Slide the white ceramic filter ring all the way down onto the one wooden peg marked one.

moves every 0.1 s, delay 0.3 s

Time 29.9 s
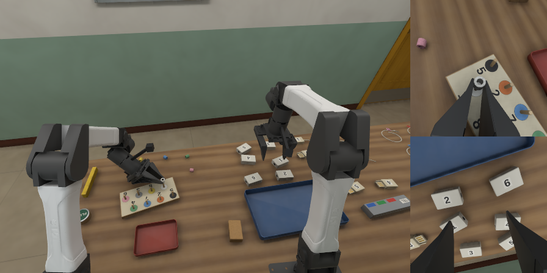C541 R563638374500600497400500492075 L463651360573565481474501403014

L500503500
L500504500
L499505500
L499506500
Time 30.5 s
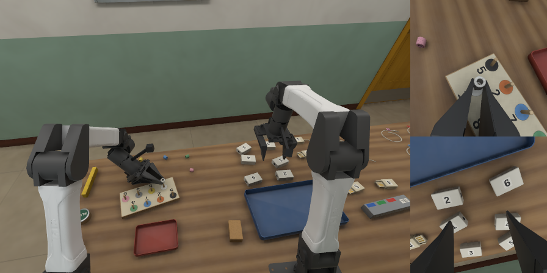C541 R563638374500600497400500492075 L463652360573565480474500403014

L499505500500500500500
L499504500
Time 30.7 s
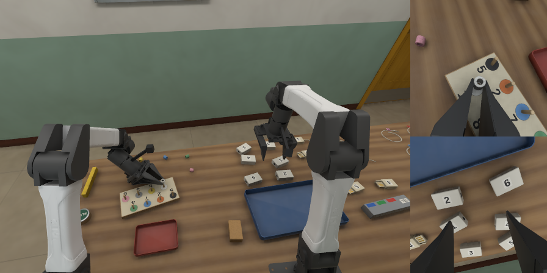C541 R563638374500600497400500492075 L462653360573565480474500403014

hold
hold
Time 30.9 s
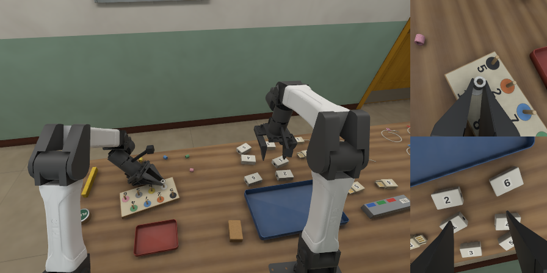C541 R563638374500600497400500492075 L462654360573565481474500403014

hold
L499504499
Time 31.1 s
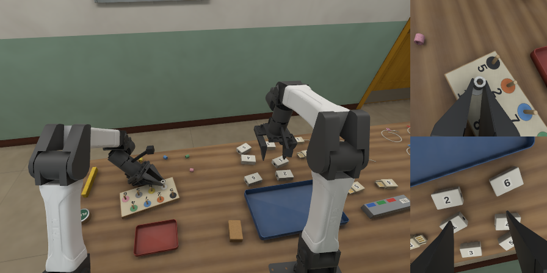C541 R563638374500600497400500492075 L462654360573565481474500403014

L499505499
L499507499
L499508500500500502500
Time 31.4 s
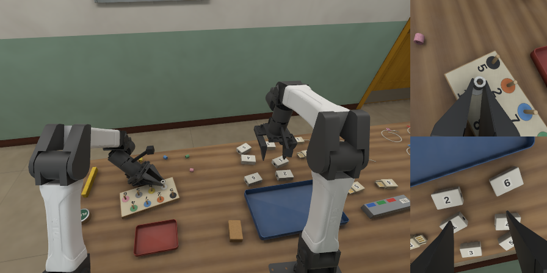C541 R563638374500600497400500492075 L462654360573565481474500403014

L499510500501500505500
L499511501502499508500
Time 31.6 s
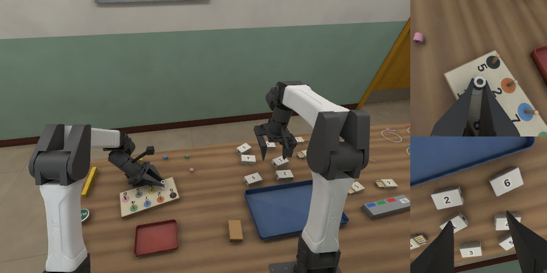C541 R563638374500600497400500492075 L462655359573565480474500403014

L498511501503499509500
L498509501504500509500
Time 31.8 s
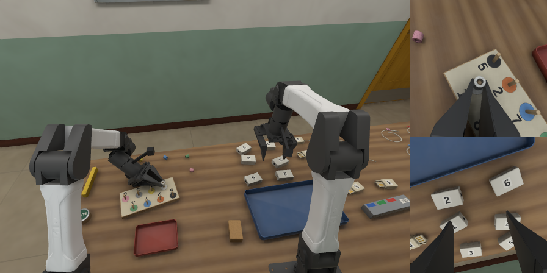C541 R563638374500600497400500492075 L463656359573566480474500404014

L498508500503500508509
L498509500502501507500
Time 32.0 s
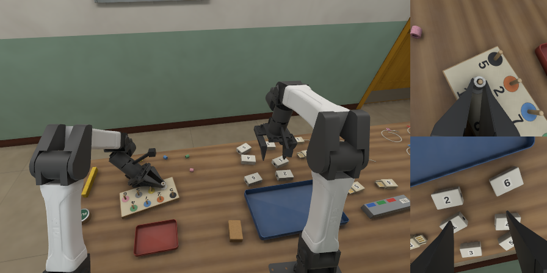C541 R563638374500600497400500492075 L463657359570569481474500403014

hold
L498508500
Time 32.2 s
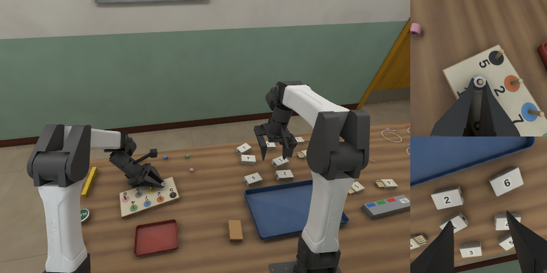C541 R563638374500600497400500492075 L463657360568571483475501403015

L498507500501500504500
hold
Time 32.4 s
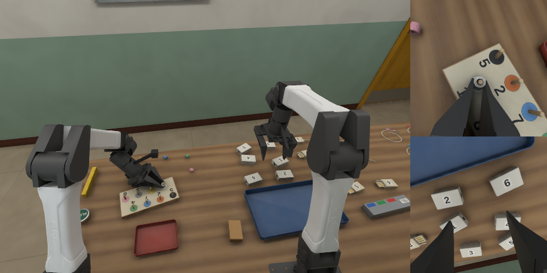C541 R563638374500600497400500492075 L463658359566573483474501403015

hold
hold
L498507500501501503510
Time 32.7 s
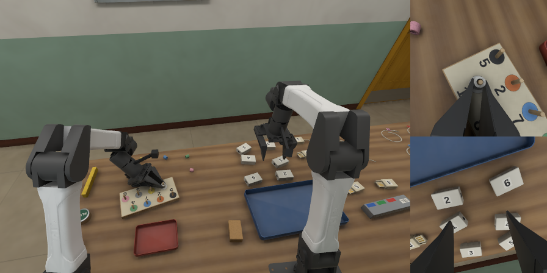C541 R563638374500600497400500492075 L463658360566573483474501403015

hold
hold
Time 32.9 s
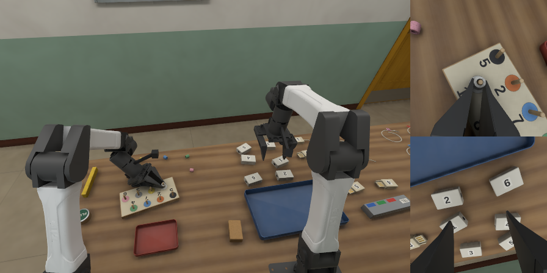C541 R563638374500600497400500492075 L463658360566573484475501403015

hold
L498505500
